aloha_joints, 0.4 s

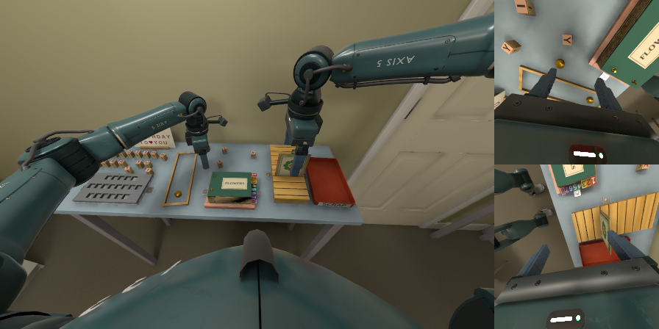R joints 119 27 -116 101 -65 75 -26, 443 -98 1070, -1 1 -100, 100 1 -1, 110. L joints 74 31 -75 75 -106 93 150, 550 184 943, 0 1 -100, -96 -29 0, 73. Torso joints 441. Base. Head 3 46. Camera 110 4 1370, 70 3 -72, 5 -100 0
[1.283, 0.535, -1.307, 1.317, -1.847, 1.627, 2.611, 0.67, 2.082, 0.475, -2.023, 1.758, -1.140, 1.306, -0.460, 1.00, 0.441, 0.000, 0.000, 0.000, 0.050, 0.801]

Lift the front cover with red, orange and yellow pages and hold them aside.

[1.231, 0.586, -1.327, 1.662, -1.842, 1.656, 2.677, 1.00, 2.082, 0.475, -2.023, 1.757, -1.140, 1.306, -0.461, 1.00, 0.441, 0.000, 0.000, 0.000, 0.048, 0.800]
